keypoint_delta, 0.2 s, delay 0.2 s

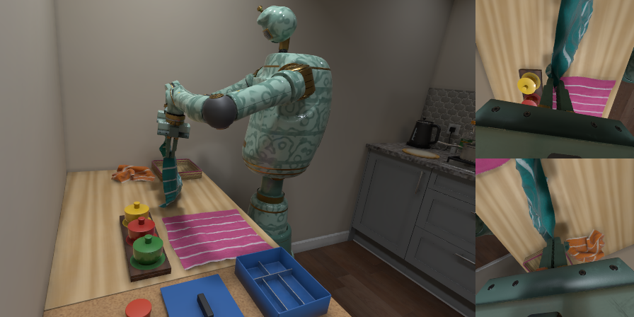R -271 300 1192, -9 99 -6, -96 -10 -25, 2. L -220 307 1018, -9 100 1, 97 9 24, 8. Base. Camera 537, 3 28 96, 99 -10 0

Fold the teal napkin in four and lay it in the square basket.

R490466500486500491495499492 L498466498479499498495498500 B500500500
